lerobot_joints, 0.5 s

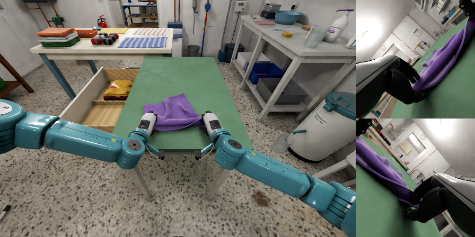R joints 45 35 -63 116 -20 -67 67, 571 -121 848, 58 -2 -82, 81 13 57, 31, tips 15 24 124, 21 69 125, 4 70 125. L joints 94 31 -121 115 -7 -79 111, 570 110 849, 57 2 -82, -81 13 -57, 31, tips 15 -24 124, 21 -69 125, 4 -70 125. Torso joints 241. Base. Head 0 46. Camera 176 0 1296, 70 0 -72, 0 -100 0
{"right_j1.pos": 44.6, "right_j2.pos": 34.8, "right_j3.pos": -62.8, "right_j4.pos": 115.6, "right_j5.pos": -20.1, "right_j6.pos": -67.0, "right_j7.pos": 66.9, "right_grip.pos": 32, "right_thumb_x.pos": 15.3, "right_thumb_y.pos": 24.0, "right_thumb_z.pos": 124.2, "right_index_x.pos": 21.0, "right_index_y.pos": 69.4, "right_index_z.pos": 125.1, "right_middle_x.pos": 4.4, "right_middle_y.pos": 69.9, "right_middle_z.pos": 125.5, "left_j1.pos": 93.8, "left_j2.pos": 31.3, "left_j3.pos": -121.3, "left_j4.pos": 115.2, "left_j5.pos": -7.2, "left_j6.pos": -79.1, "left_j7.pos": 111.1, "left_grip.pos": 32, "left_thumb_x.pos": 14.9, "left_thumb_y.pos": -23.8, "left_thumb_z.pos": 124.3, "left_index_x.pos": 20.8, "left_index_y.pos": -69.1, "left_index_z.pos": 124.8, "left_middle_x.pos": 4.4, "left_middle_y.pos": -69.7, "left_middle_z.pos": 124.8, "t1.pos": 241.2, "forward.pos": 0.0, "left.pos": 0.0, "turn_left.pos": 0.0, "pan.pos": 0.1, "tilt.pos": 45.9}

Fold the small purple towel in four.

{"right_j1.pos": 49.1, "right_j2.pos": 40.2, "right_j3.pos": -59.8, "right_j4.pos": 125.2, "right_j5.pos": -5.1, "right_j6.pos": -71.9, "right_j7.pos": 62.6, "right_grip.pos": 32, "right_thumb_x.pos": 15.3, "right_thumb_y.pos": 24.1, "right_thumb_z.pos": 124.2, "right_index_x.pos": 21.0, "right_index_y.pos": 69.9, "right_index_z.pos": 125.2, "right_middle_x.pos": 4.5, "right_middle_y.pos": 69.8, "right_middle_z.pos": 125.5, "left_j1.pos": 101.7, "left_j2.pos": 38.5, "left_j3.pos": -120.2, "left_j4.pos": 125.1, "left_j5.pos": 1.1, "left_j6.pos": -75.2, "left_j7.pos": 107.7, "left_grip.pos": 32, "left_thumb_x.pos": 14.8, "left_thumb_y.pos": -23.9, "left_thumb_z.pos": 124.3, "left_index_x.pos": 20.8, "left_index_y.pos": -69.1, "left_index_z.pos": 125.8, "left_middle_x.pos": 4.1, "left_middle_y.pos": -70.3, "left_middle_z.pos": 124.9, "t1.pos": 240.6, "forward.pos": 0.1, "left.pos": 0.0, "turn_left.pos": 0.0, "pan.pos": 0.0, "tilt.pos": 45.8}
